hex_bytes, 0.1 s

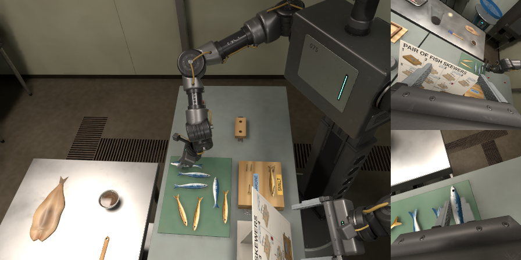R -159 1143 765, -50 86 8, 16 0 99, 24. L 187 749 289, -75 64 14, -3 -25 97, 110. Base. Camera 1164, -6 77 64, 100 8 0

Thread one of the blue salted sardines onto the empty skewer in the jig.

800800800800800800D66800800800800800800000800800800
